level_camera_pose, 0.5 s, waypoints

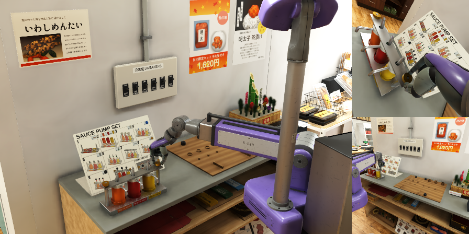R -88 781 1444, 1 100 -1, -95 1 31, 6, tips 12 29 121, 16 66 123, 6 34 83, -8 30 75, -17 31 67. Base. Camera 925, 0 36 93, 100 0 0
R478695611501600499405501531006t500500500i500500500m500500500r500500500l500500500 B500500500

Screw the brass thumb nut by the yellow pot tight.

R478695611500600499477501597000t507522492i502479494m501498493r500498493l501499493
